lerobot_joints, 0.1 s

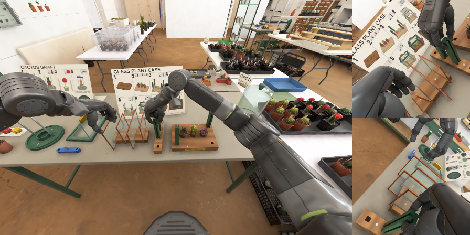R joints 78 9 -60 79 86 -79 -29, 484 89 151, 1 1 -100, -2 100 1, 5, tips 15 33 125, 15 63 126, 6 44 74, -10 40 66, -21 39 59. L joints 92 75 -72 127 79 -73 35, 419 263 202, 0 0 -100, -94 33 0, 48, tips 15 -15 124, 21 -78 126, 4 -78 126, -12 -78 122, -28 -81 109. Torso joints 263. Base. Head -1 40. Camera 110 1 536, 72 -1 -69, -1 -100 0
{"right_j1.pos": 77.6, "right_j2.pos": 9.2, "right_j3.pos": -60.3, "right_j4.pos": 78.8, "right_j5.pos": 85.5, "right_j6.pos": -78.5, "right_j7.pos": -28.5, "right_grip.pos": 6, "right_thumb_x.pos": 15.4, "right_thumb_y.pos": 33.2, "right_thumb_z.pos": 124.7, "right_index_x.pos": 15.4, "right_index_y.pos": 63.4, "right_index_z.pos": 125.7, "right_middle_x.pos": 6.3, "right_middle_y.pos": 43.8, "right_middle_z.pos": 73.7, "right_ring_x.pos": -9.8, "right_ring_y.pos": 40.2, "right_ring_z.pos": 65.6, "right_little_x.pos": -21.0, "right_little_y.pos": 39.3, "right_little_z.pos": 59.3, "left_j1.pos": 92.0, "left_j2.pos": 74.6, "left_j3.pos": -71.6, "left_j4.pos": 127.1, "left_j5.pos": 79.0, "left_j6.pos": -72.9, "left_j7.pos": 34.8, "left_grip.pos": 50, "left_thumb_x.pos": 15.0, "left_thumb_y.pos": -15.2, "left_thumb_z.pos": 124.4, "left_index_x.pos": 21.2, "left_index_y.pos": -77.5, "left_index_z.pos": 125.8, "left_middle_x.pos": 3.6, "left_middle_y.pos": -78.4, "left_middle_z.pos": 125.6, "left_ring_x.pos": -12.4, "left_ring_y.pos": -78.2, "left_ring_z.pos": 121.9, "left_little_x.pos": -27.8, "left_little_y.pos": -80.6, "left_little_z.pos": 109.5, "t1.pos": 262.5, "forward.pos": 0.0, "left.pos": 0.0, "turn_left.pos": 0.0, "pan.pos": -0.7, "tilt.pos": 40.1}

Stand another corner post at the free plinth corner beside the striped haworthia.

{"right_j1.pos": 77.7, "right_j2.pos": 9.1, "right_j3.pos": -60.2, "right_j4.pos": 78.8, "right_j5.pos": 85.5, "right_j6.pos": -78.6, "right_j7.pos": -28.5, "right_grip.pos": 0, "right_thumb_x.pos": 20.9, "right_thumb_y.pos": 74.2, "right_thumb_z.pos": 101.7, "right_index_x.pos": 23.3, "right_index_y.pos": 24.9, "right_index_z.pos": 103.1, "right_middle_x.pos": 6.3, "right_middle_y.pos": 43.7, "right_middle_z.pos": 71.2, "right_ring_x.pos": -9.8, "right_ring_y.pos": 40.2, "right_ring_z.pos": 63.1, "right_little_x.pos": -21.0, "right_little_y.pos": 39.3, "right_little_z.pos": 57.4, "left_j1.pos": 92.0, "left_j2.pos": 74.6, "left_j3.pos": -71.5, "left_j4.pos": 127.1, "left_j5.pos": 79.0, "left_j6.pos": -72.9, "left_j7.pos": 34.8, "left_grip.pos": 50, "left_thumb_x.pos": 15.1, "left_thumb_y.pos": -14.8, "left_thumb_z.pos": 124.5, "left_index_x.pos": 21.3, "left_index_y.pos": -77.4, "left_index_z.pos": 125.8, "left_middle_x.pos": 3.6, "left_middle_y.pos": -78.5, "left_middle_z.pos": 125.6, "left_ring_x.pos": -12.4, "left_ring_y.pos": -78.3, "left_ring_z.pos": 121.9, "left_little_x.pos": -27.8, "left_little_y.pos": -80.8, "left_little_z.pos": 109.5, "t1.pos": 262.5, "forward.pos": 0.0, "left.pos": 0.0, "turn_left.pos": 0.0, "pan.pos": -0.7, "tilt.pos": 40.1}
